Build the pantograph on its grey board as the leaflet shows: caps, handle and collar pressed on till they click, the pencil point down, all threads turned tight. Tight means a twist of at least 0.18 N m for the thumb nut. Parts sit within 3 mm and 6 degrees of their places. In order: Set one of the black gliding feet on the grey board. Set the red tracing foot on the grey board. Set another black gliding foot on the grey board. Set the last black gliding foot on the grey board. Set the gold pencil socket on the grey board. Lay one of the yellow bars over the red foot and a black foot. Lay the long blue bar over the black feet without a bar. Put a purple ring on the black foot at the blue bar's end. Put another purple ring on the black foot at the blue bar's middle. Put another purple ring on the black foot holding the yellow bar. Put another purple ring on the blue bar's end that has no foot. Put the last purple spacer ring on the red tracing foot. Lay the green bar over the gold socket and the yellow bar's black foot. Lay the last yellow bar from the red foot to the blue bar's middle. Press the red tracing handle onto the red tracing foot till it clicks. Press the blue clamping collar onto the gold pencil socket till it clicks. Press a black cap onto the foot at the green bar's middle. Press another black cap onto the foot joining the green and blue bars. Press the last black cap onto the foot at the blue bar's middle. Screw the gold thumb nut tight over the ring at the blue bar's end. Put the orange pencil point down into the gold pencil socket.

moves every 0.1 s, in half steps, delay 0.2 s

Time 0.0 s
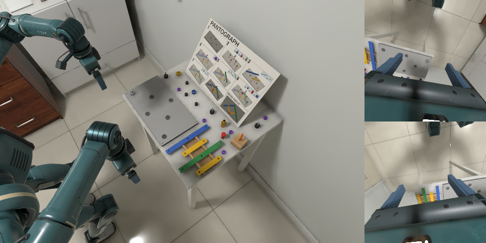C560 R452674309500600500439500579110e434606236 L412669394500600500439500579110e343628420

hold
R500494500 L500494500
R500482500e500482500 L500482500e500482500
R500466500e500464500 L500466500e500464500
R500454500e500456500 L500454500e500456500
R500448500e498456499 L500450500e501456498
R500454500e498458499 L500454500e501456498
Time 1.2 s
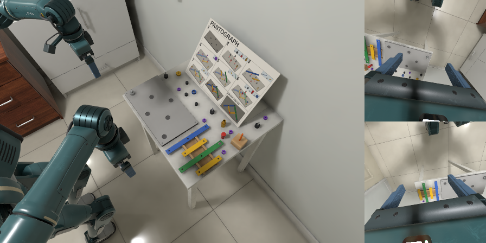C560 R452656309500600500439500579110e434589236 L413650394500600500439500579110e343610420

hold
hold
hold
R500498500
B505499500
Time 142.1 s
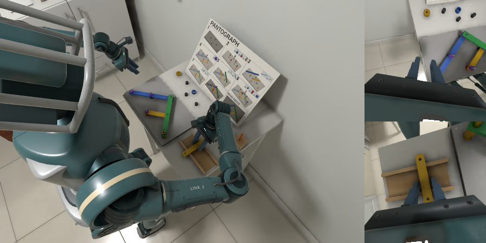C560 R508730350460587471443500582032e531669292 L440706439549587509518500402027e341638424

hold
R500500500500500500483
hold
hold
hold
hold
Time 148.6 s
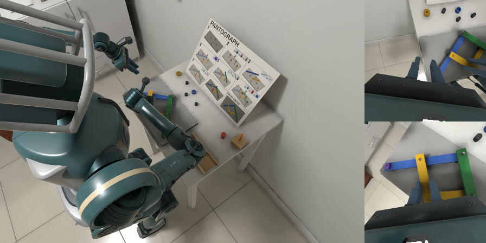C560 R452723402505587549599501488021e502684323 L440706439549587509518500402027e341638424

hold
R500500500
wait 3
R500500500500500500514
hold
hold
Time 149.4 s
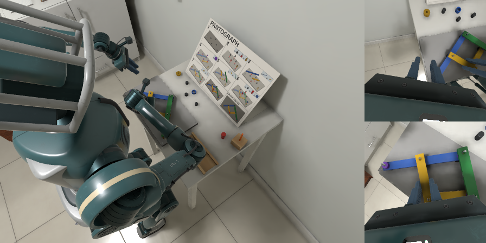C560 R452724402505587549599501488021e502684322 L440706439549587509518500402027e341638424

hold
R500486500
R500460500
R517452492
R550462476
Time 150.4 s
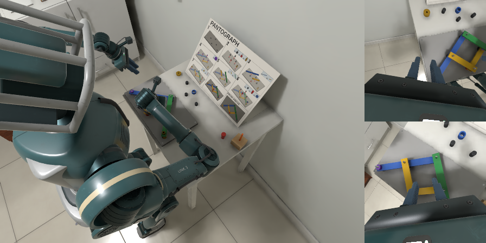C560 R471714393505587549599501487035e519679307 L440706439549587509518500402027e341638423

R615506445
R615504445500502500500
R615506445501504498500
R613506446
R613506446
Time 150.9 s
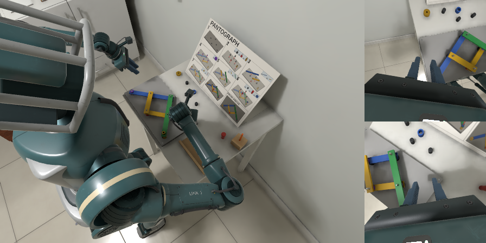C560 R503716378507587549599501485035e530673280 L440706439549587509518500402027e341638423

R610504447500502500500e511464424
R599504453e507468440
R577504464500502500500e503478458
R544502478
R524500489
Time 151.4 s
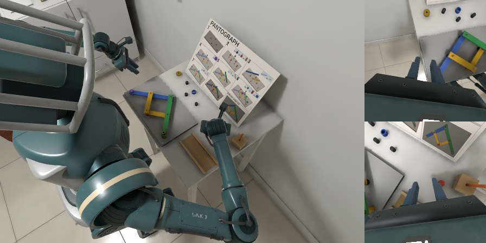C560 R533717364508587549599500483035e533665261 L440706439549587509518500402027e341638424

R512500497
R505500498
hold
hold
hold
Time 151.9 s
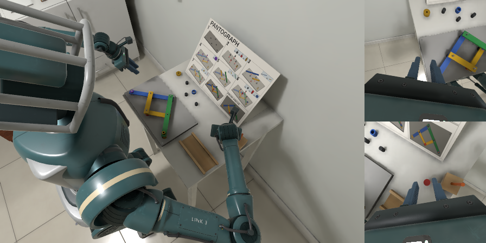C560 R538717361508587549599500483035e533665259 L440706439549587509518500402027e341639423

R502526505
R502548510
R502546510501500498500
R503532508
R500518504
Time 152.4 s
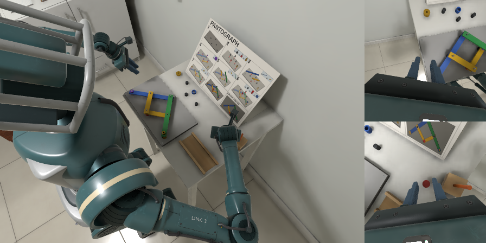C560 R538725363509587549599499483035e532668261 L440707439549587509518500402027e341639423

R499508502
R500502500
hold
hold
R500500500500500500481
hold
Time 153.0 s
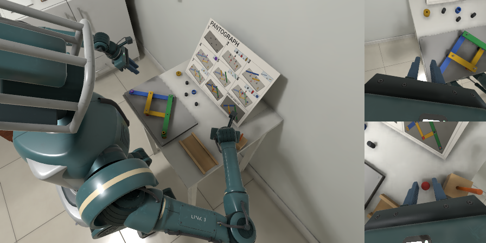C560 R538727364509586549599499483035e532669262 L440706439549587509518500402027e341639423

hold
hold
hold
hold
R499486502
R497460501
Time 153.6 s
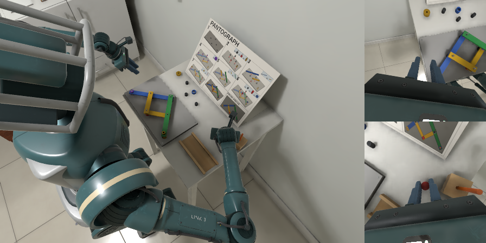C560 R538727364509586549599499483020e532669262 L440706439549587509518500402027e341639423

R473450508
R428464519
R395478531
R381486533
R376488534
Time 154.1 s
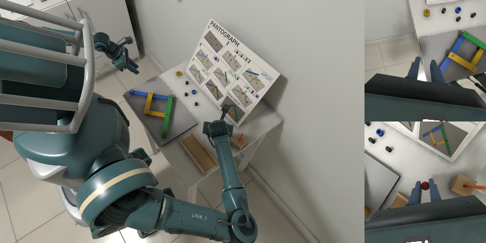C560 R524718368509586549599499483020e532669267 L440706439549587509518500402027e341639423

R374490535e485528581
R374488535
R376488535
R374490535
R376490534
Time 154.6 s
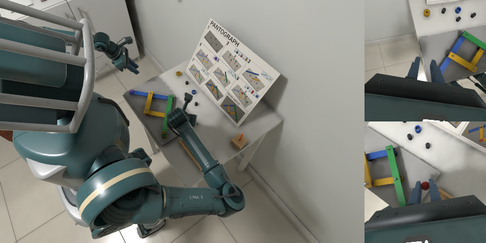C560 R489714377509586549599499483020e527678289 L440706439549587509518500402027e341638424

R381490533
R388488532e440510594
R411490525e457488579
R445494516e481472555
R473498508499502502500e496472533
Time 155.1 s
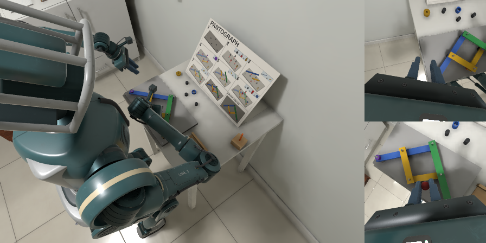C560 R458711386509587549599499483020e512682315 L440707439549587509518500402027e341639424

R488500503e503478519
R495500502500500500500e503486508
hold
hold
hold
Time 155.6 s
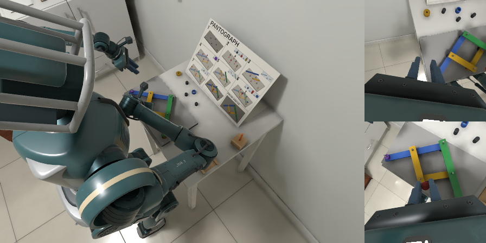C560 R454711387509587549598500482020e511677320 L440706439549587509518500402027e341638424

R495502511500500500490
R490504522
R488506528
R488506528
R491506520
R495506511
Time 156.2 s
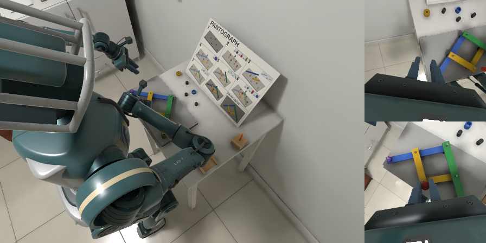C560 R452712392509587549598499482019e508676324 L440707439549587509518500402027e341638424

R498506506
R499504502
R500502500
hold
hold
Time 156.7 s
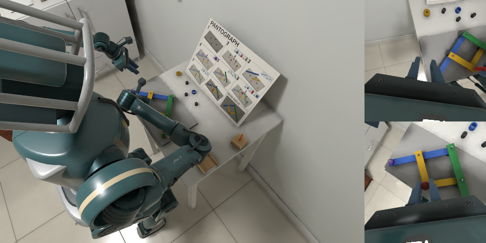C560 R451714394509587549598500482019e507677324 L440706439549587509518500402027e341638424

R500502500
R500504500
R500506500
R500506500
R500508500
R500512500
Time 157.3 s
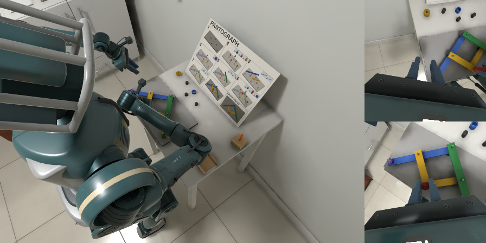C560 R451715394509587549598500482019e507677324 L440706439549587509518500402027e341638424

R500514500
R500514500
R501518498
R501522498
R503528499
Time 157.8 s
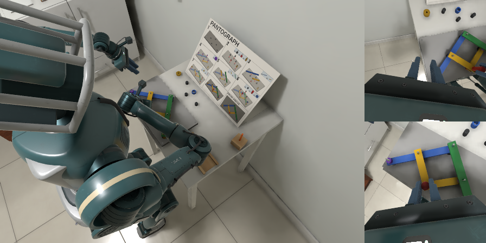C560 R451716394509586550598500482019e507678324 L440706439549587509518500402027e341638424

R503532499
hold
hold
R503520497
R503510497
R503508499
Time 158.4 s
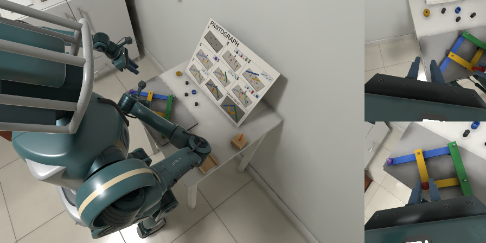C560 R451717394509585551598500482019e507678323 L440706439549587509518500402027e341638424

hold
hold
hold
R500500500500500500500
hold
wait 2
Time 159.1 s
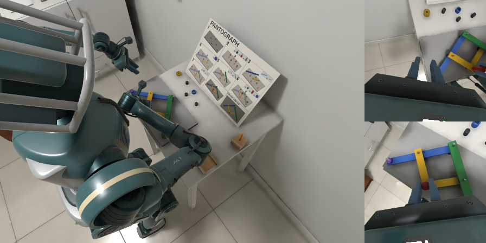C560 R451717394509586550598500482019e507678324 L440706439549587509518500402027e341638424

R502502501500500500518
hold
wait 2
R498498499
R498478499
R500452500
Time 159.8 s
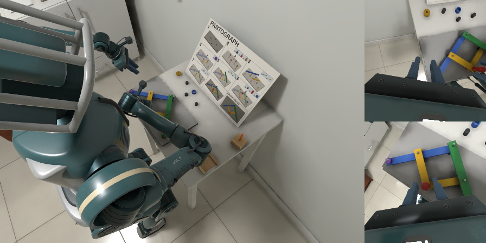C560 R451717394509586550598500482037e507678323 L440706439549587509518500402027e341638424

R514444508500502500500
R531450518500504500500
R563478536500508500500
R595514552500512500500
R609530560500514500500
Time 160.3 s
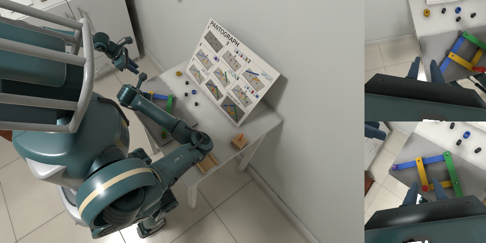C560 R456705397510586550598500480037e510673325 L440706439549587509518500402027e341638424

R611532561500514500500
R612532564500514500500
R611532561500516500500
R607530560500514500500
R594526554501512498500
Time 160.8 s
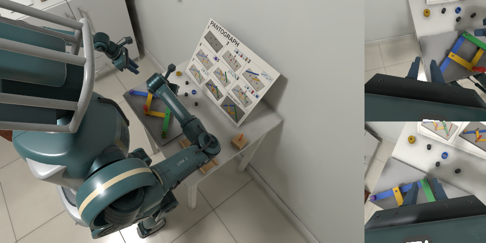C560 R486713414516587547594500467037e513670323 L440706439549587509518500402027e341638424

R568518540503510499500
R542512523
R519506511500502500500
R508502506
hold
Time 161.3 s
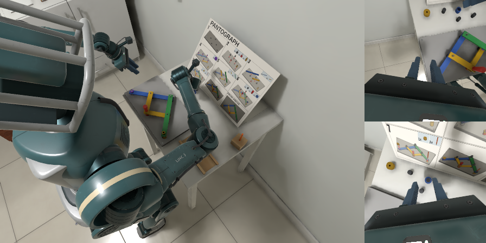C560 R506719425521587546591500459037e511668327 L440706439549587509518500402027e341638424

hold
hold
hold
R501520503
R504540506
R505548509501502498500
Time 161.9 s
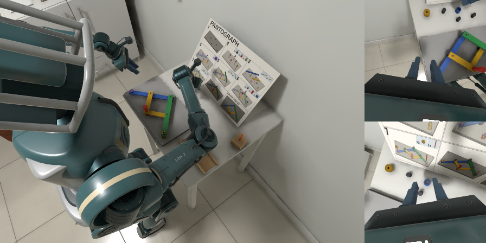C560 R506721425521587545591500458037e510669327 L440706439549587509518500402027e341638424

R504548506
R503534503
R501518503
R501508503
R502504501
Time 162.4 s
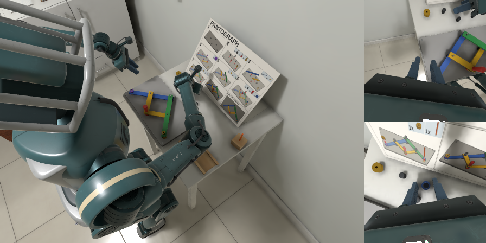C560 R507731427522586545591499458037e506672329 L440706439549587509518500402027e341638424

R500502500
hold
hold
R500500500500500500481
hold
hold
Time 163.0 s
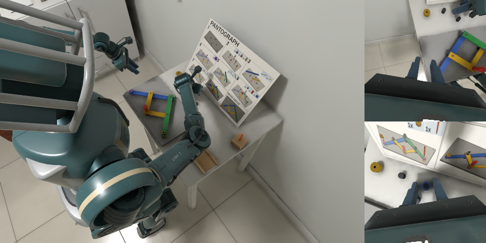C560 R507731427522586545591499458037e506672329 L440706439549587509518500402027e341638424

hold
R500496500
R501474498
R497454492
R480456461500496500500
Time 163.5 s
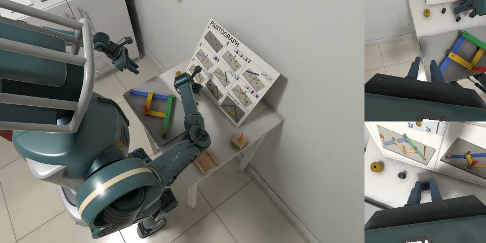C560 R507730427522586545591499458022e507671328 L440706439549587509518500402027e341638424

R461468429500492500500
R452480405500488500500
R447486396497488501500
R445490391497488501500
R445490391500488500500
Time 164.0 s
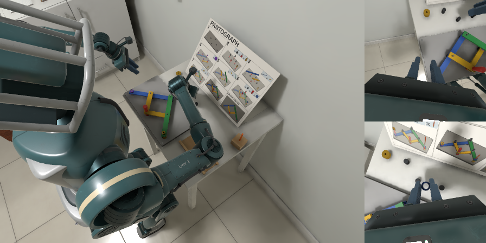C560 R499721410519586547593499464022e519673313 L440706439549587509518500402027e341638424

R445490391499488502500
R443490390497488501500
R441490389498488499500
R442490392498488499500
R450490404497490501500
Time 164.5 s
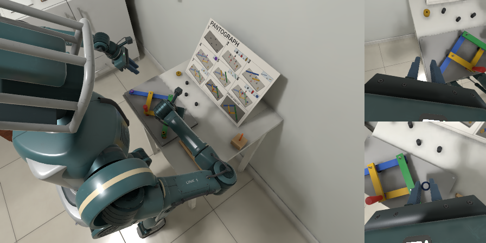C560 R483717380513586549597500475022e525677295 L440706439549587508518500402027e341638424

R457492418497492501500
R470496443500494500500
R483498469500496500500
R493500486
R496500494
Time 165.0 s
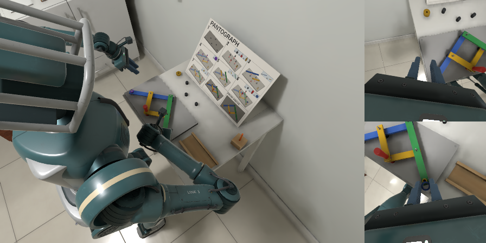C560 R472714358509586550598500482022e526680286 L440706439549587509518500402027e341638424

hold
hold
hold
R503502512500500500490
R505504524
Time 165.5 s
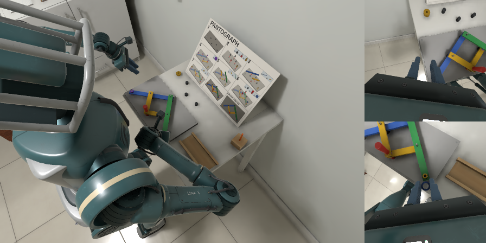C560 R471714357509587549599500483022e526680286 L440706439549587509518500402027e341638424

R506506527
R507506525e502494516
R505508519
R502508512
R500506504
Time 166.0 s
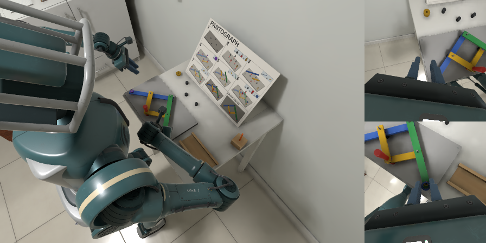C560 R473716363509587549599500483022e526679289 L440707439549587509518500402027e341638424

R499504502
hold
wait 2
R501502498
hold
R501504498
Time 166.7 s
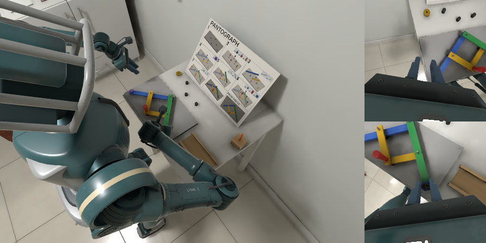C560 R473717364509587549599500483022e525679289 L440706439549587509518500402027e341638424

R500508500
R500514500
R500516500
R502516501
R500514500
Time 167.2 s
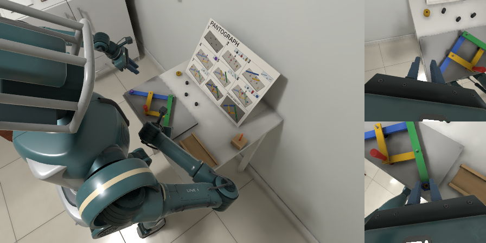C560 R473719364509587549599500483022e525681288 L440706439549587509518500402027e341638424

R501516498
R501522498
R500526500
R500530500
hold
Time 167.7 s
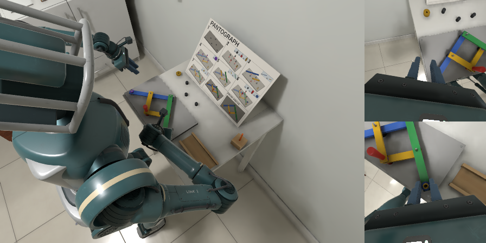C560 R473720364509586551599500483022e525681287 L440706439549587509518500402027e341638424

hold
R501516498
R501508498
R501506498
hold
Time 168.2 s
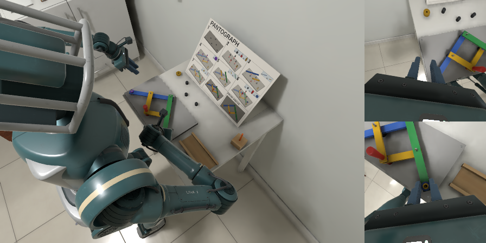C560 R473721364509586551599500483022e525681287 L440707439549587509518500402027e341638424

hold
hold
R500500500500500500500
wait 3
R500500500500500500510
hold
hold
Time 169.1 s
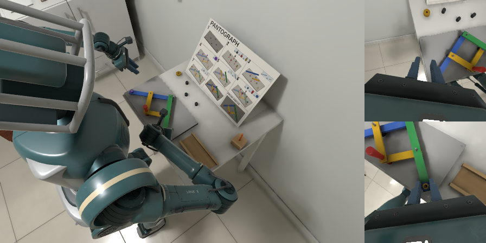C560 R473721364509586550599500483022e525681287 L440706439549587509518500402027e341638423

hold
R500498500
R502480501
R506458507
R529468534
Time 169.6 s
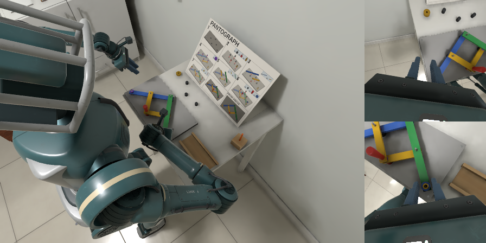C560 R473719364509586550599500483032e525681288 L440706439549587509518500402027e341638424

R558490567
R576504587
R579508593499500502500
R581510594e506472537
R582510592e501474544
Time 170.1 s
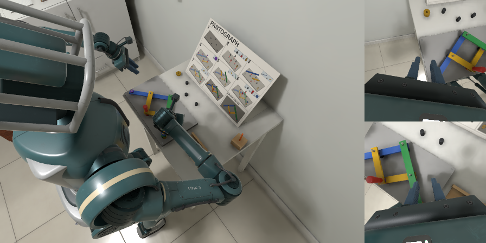C560 R489716382509586550599500483032e527674294 L440706439549587509518500402027e341638424

R577508588
R567508577500500500500
R548506556
R528504532
R513504515
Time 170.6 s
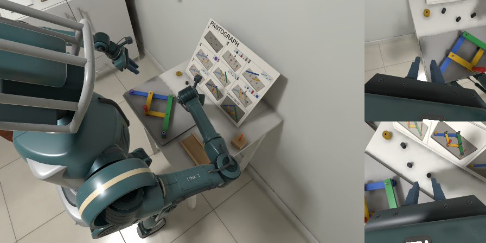C560 R508718404508587549598500483032e526669305 L440706439549587509518500402027e341639423

R506502507
R503502503
hold
R500500500
hold
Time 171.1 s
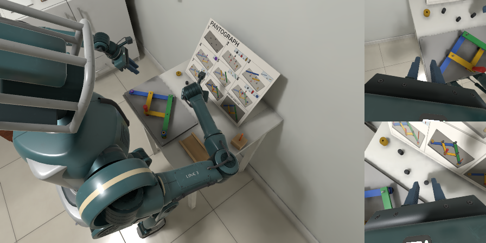C560 R510719406509586550599500483032e526669307 L440706439549587509518500402027e341639423

R500502500
R500522504
R500550509498498499500
R500554509
R499542506
R500524504
R499512502
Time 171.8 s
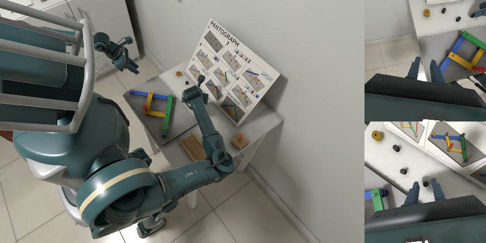C560 R510728408508587549599500484032e522673308 L440707439549587509518500402027e341639423

hold
R500502500
hold
hold
R500498500500500500480
hold
